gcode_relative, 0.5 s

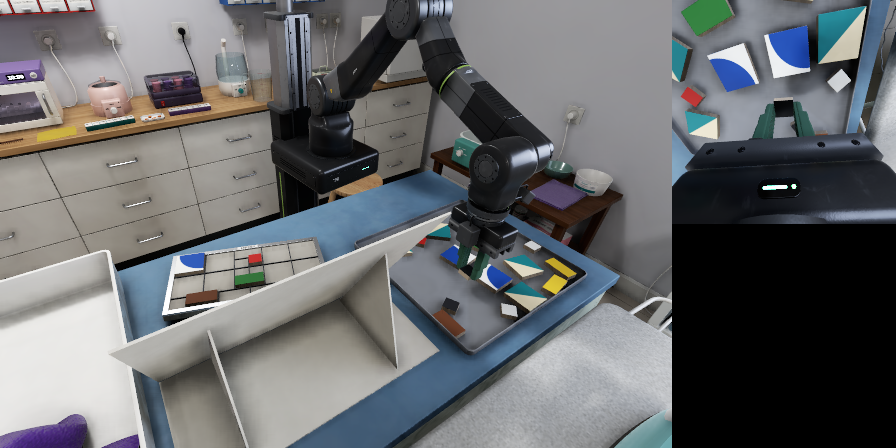R 709 -174 60, 0 0 -100, 99 -17 0, 26. Base. Camera 944 -711 541, -62 52 -58, 64 77 1

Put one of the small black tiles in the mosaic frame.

G91 G1 X-108.0 Y-47.0 Z2.4 A0.0 B0.1 C-3.4 S16.4
